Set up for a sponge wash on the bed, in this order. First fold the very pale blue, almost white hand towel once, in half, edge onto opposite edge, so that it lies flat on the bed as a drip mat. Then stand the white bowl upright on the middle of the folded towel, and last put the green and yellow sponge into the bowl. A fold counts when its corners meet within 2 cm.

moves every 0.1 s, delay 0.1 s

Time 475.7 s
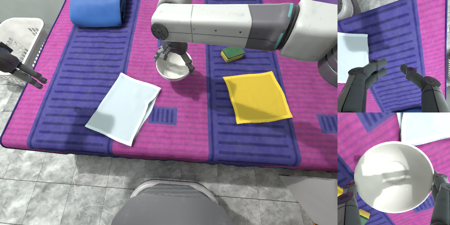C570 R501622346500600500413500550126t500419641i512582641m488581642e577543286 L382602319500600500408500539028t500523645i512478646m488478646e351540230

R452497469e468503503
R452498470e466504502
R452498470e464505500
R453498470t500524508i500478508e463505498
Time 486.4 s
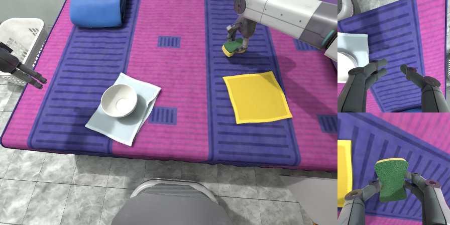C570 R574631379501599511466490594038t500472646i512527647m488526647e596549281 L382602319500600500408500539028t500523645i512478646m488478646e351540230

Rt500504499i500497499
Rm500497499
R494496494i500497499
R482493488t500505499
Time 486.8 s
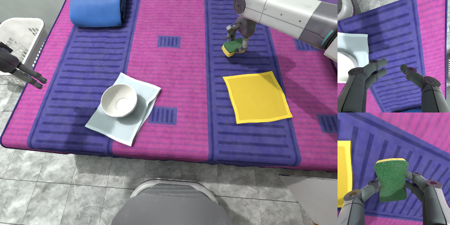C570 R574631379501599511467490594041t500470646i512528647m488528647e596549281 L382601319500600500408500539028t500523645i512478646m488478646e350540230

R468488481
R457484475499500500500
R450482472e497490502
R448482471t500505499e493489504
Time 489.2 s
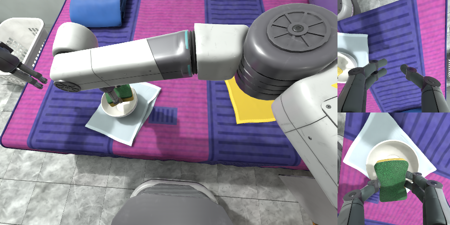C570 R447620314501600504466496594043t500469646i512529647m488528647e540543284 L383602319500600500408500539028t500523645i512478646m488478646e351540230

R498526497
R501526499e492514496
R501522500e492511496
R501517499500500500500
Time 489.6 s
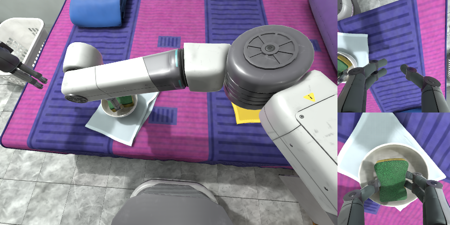C570 R446631313501600504466496594043t500469646i512529647m488528647e536549283 L383602320500600500408500539028t500523645i512478646m488478646e351540230

R501511499
hold
R501500499
hold
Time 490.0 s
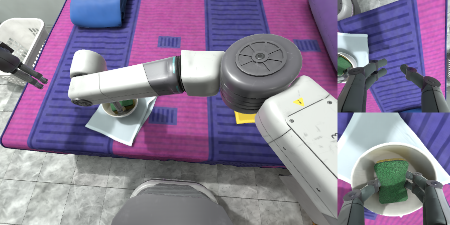C570 R446636313501600504466496594043t500469646i512529647m488528647e535552282 L383602320500600500408500539028t500523645i512478646m488478646e351540230

hold
Rm500496500
hold
R501499500
hold
R501499500m500496499
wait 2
Rt500505499
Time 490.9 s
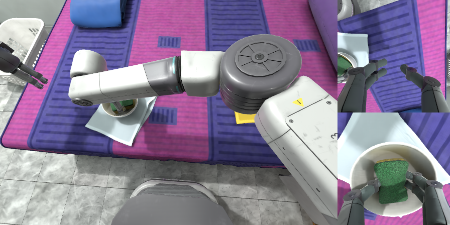C570 R446636314501600504466496594043t500469646i512529647m488529647e535552282 L383602320500600500408500539028t500523645i512478646m488478646e351540231

Rt500501500i500500499m500500499
Rt500493500i500507500m500508500
Rt500489499i500512499m500512499
Rt500490499i500511500m500511500
Rt500493499i500509499m500509499
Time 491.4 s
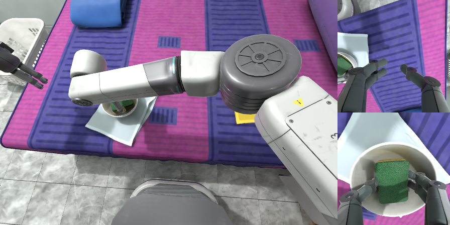C570 R446636314501600504466496594060t500460646i512537647m488538647e535552282 L383602320500600500408500539028t500523645i512478646m488478646e351540231

Ri500504500m500504500
R501498499t500499500i500501500m500501500
R501496499t500501500i500499500m500499500
R501486499
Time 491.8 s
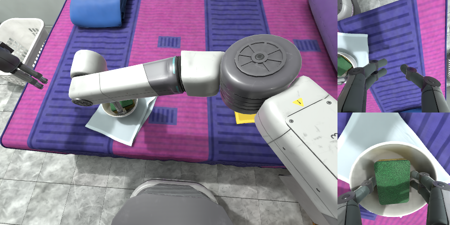C570 R446636314501600504466496594070t500456645i512543647m488543647e535552282 L383602320500600500408500539028t500523645i512478646m488478646e351540230

R501476499
R502468499
R503466499
R507465499e507483504
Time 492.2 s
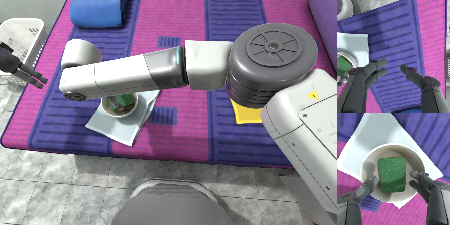C570 R446626314500600504466496594069t500457645i512543647m488542646e537548283 L383602320500600500408500539028t500523645i512478646m488478646e351540230

R513465501e512482505
R522465502e521482507
R529465503e527483507
R533465503
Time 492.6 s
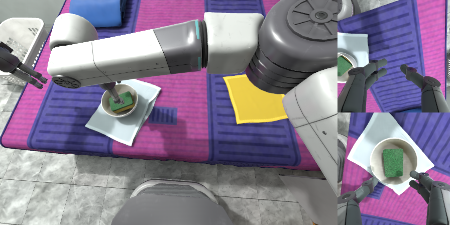C570 R453612314500600504466496594069t500457645i512542647m488542646e543540285 L383602319500600500408500539028t500523645i512478646m488478646e351540230

R531467503
R527473502
R520480501
R510489500
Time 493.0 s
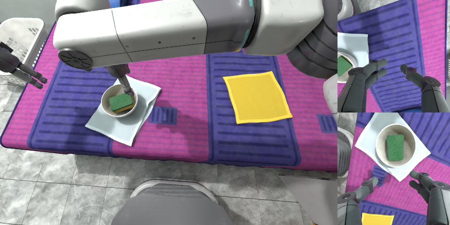C570 R465600315500600504466496594069t500457645i512542647m488542646e557533287 L383602319500600500408500539028t500523645i512478646m488478646e351540230

R503495500
hold
hold
hold
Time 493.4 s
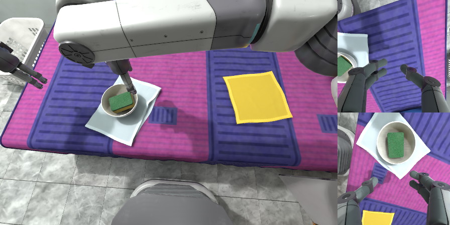C570 R466598316501600504466496594069t500457645i512542647m488542646e559532287 L383602319500600500408500539028t500523645i512478646m488478646e351540230

hold
hold
hold
hold
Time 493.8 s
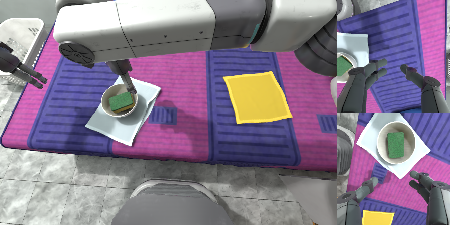C570 R466598316501600504466496594069t500457645i512542647m488542646e559532287 L383602319500600500408500539028t500523645i512478646m488478646e351540230

hold
hold
hold
hold
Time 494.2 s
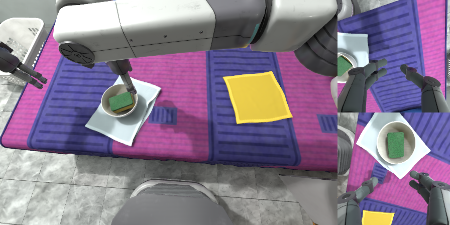C570 R466598316501600504466496594069t500457645i512542647m488542646e559532287 L383602319500600500408500539028t500523645i512478646m488478646e351540230

done
